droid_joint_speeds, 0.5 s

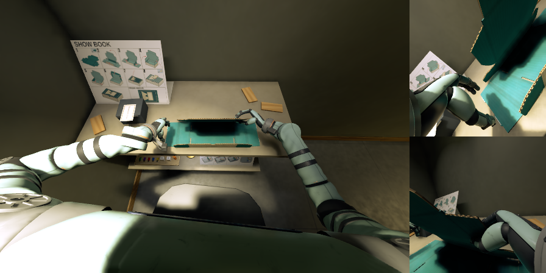R joints 16 28 -17 92 111 -48 5, 474 -97 100, -9 90 -42, 95 20 23, 0, tips 12 35 102, 17 44 103, 3 50 105. L joints 22 62 -47 133 33 -82 93, 395 216 78, 14 -1 -99, -99 8 -14, 60, tips 13 -3 105, 17 -76 106, 3 -76 105. Torso joints 274. Base. Head 6 56. Camera 108 7 603, 47 5 -88, 10 -100 -1

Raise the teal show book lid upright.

[0.24, 0.12, -0.17, -0.09, -0.25, 0.14, 0.72, 0.98, -0.008, -0.044, 0.021, -0.001, 0.021, 0.010, -0.001, 0.020, 0.007, 0.00, 0.00, 0.00, 0.00, 0.00, 0.00, 0.00, 0.25, 0.000, 0.000, 0.000, 0.000, 0.000, 0.000, 0.000, 0.000, 0.000, 0.000, 0.000, 0.000, 0.000, 0.00, 0.00]
